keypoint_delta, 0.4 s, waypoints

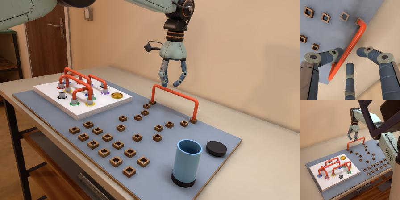R 93 239 719, 1 100 0, 65 -1 76, 32, tips 0 -24 147, 21 12 147, -21 12 147. Base. Camera 362, 4 40 91, 100 -9 0

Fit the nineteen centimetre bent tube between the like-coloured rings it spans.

R495524498499501497504501503t500500500i500501500m500501500 B500500500
